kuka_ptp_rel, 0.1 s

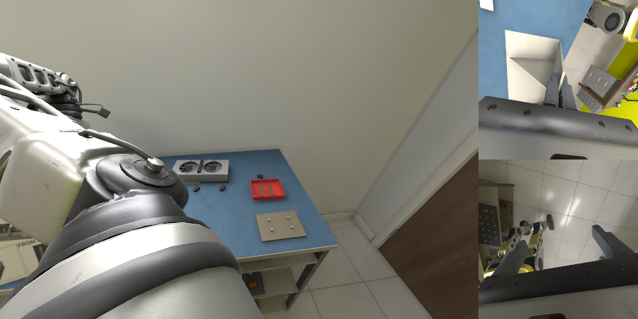R joints 50 87 -20 128 -72 115 -137, 280 -356 1143, 0 0 -100, 0 -100 0, 110. L joints 50 136 -98 65 -48 102 -92, -95 620 1093, -11 -49 -87, -18 -85 50, 3. Torso joints 471. Base. Head 57 36. Camera 87 74 1360, 44 68 -58, 84 -54 0

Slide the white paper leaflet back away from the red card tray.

R: PTP_REL {A1 -0.03, A2 0.03, A3 -0.02, A4 -0.02, A5 -0.02, A6 -0.04, A7 -0.05}
L: PTP_REL {A1 -0.34, A2 0.52, A3 0.53, A4 1.60, A5 0.10, A6 -0.47, A7 0.73}
L: GRIP(0.0)
